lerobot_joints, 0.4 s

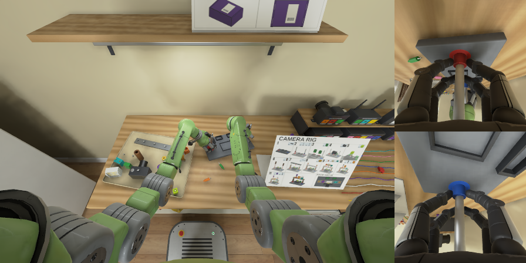R joints 0 21 9 69 120 96 120, 641 -320 893, 31 -50 -81, 85 52 0, 21, tips 19 -20 148, 18 17 147, -18 10 145, -18 -10 145. L joints -17 16 23 58 62 -96 -126, 568 -92 893, 9 -58 -81, 99 15 0, 22, tips 19 18 147, 18 -20 148, -18 -11 145, -18 11 145. Torso joints 783. Base. Head 0 52. Camera 108 1 1623, 61 0 -79, 0 -100 0
{"right_j1.pos": -0.3, "right_j2.pos": 20.7, "right_j3.pos": 9.1, "right_j4.pos": 69.3, "right_j5.pos": 120.4, "right_j6.pos": 95.7, "right_j7.pos": 120.0, "right_grip.pos": 17, "right_thumb_x.pos": 18.6, "right_thumb_y.pos": -19.9, "right_thumb_z.pos": 147.6, "right_index_x.pos": 18.4, "right_index_y.pos": 17.4, "right_index_z.pos": 147.4, "right_middle_x.pos": -18.4, "right_middle_y.pos": 9.8, "right_middle_z.pos": 144.6, "right_ring_x.pos": -18.4, "right_ring_y.pos": -9.9, "right_ring_z.pos": 144.8, "left_j1.pos": -17.2, "left_j2.pos": 15.7, "left_j3.pos": 22.5, "left_j4.pos": 58.4, "left_j5.pos": 61.7, "left_j6.pos": -96.4, "left_j7.pos": -125.5, "left_grip.pos": 17, "left_thumb_x.pos": 18.6, "left_thumb_y.pos": 17.6, "left_thumb_z.pos": 147.4, "left_index_x.pos": 18.4, "left_index_y.pos": -20.0, "left_index_z.pos": 147.8, "left_middle_x.pos": -18.4, "left_middle_y.pos": -11.1, "left_middle_z.pos": 145.1, "left_ring_x.pos": -18.4, "left_ring_y.pos": 11.3, "left_ring_z.pos": 145.0, "t1.pos": 783.5, "forward.pos": 0.0, "left.pos": 0.0, "turn_left.pos": 0.0, "pan.pos": 0.0, "tilt.pos": 52.1}

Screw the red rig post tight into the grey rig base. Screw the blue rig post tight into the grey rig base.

{"right_j1.pos": -0.8, "right_j2.pos": 22.6, "right_j3.pos": 8.4, "right_j4.pos": 67.2, "right_j5.pos": 118.7, "right_j6.pos": 97.3, "right_j7.pos": 122.8, "right_grip.pos": 3, "right_thumb_x.pos": 18.6, "right_thumb_y.pos": 16.9, "right_thumb_z.pos": 126.3, "right_index_x.pos": 18.4, "right_index_y.pos": -27.4, "right_index_z.pos": 116.8, "right_middle_x.pos": -18.4, "right_middle_y.pos": -25.1, "right_middle_z.pos": 120.7, "right_ring_x.pos": -18.4, "right_ring_y.pos": 24.9, "right_ring_z.pos": 120.8, "left_j1.pos": -17.0, "left_j2.pos": 17.6, "left_j3.pos": 21.7, "left_j4.pos": 56.4, "left_j5.pos": 63.2, "left_j6.pos": -98.0, "left_j7.pos": -128.0, "left_grip.pos": 3, "left_thumb_x.pos": 18.7, "left_thumb_y.pos": -17.4, "left_thumb_z.pos": 127.2, "left_index_x.pos": 18.4, "left_index_y.pos": 27.9, "left_index_z.pos": 115.5, "left_middle_x.pos": -18.4, "left_middle_y.pos": 25.5, "left_middle_z.pos": 119.8, "left_ring_x.pos": -18.4, "left_ring_y.pos": -25.4, "left_ring_z.pos": 120.0, "t1.pos": 783.3, "forward.pos": 0.1, "left.pos": -0.1, "turn_left.pos": 0.0, "pan.pos": 0.1, "tilt.pos": 52.1}
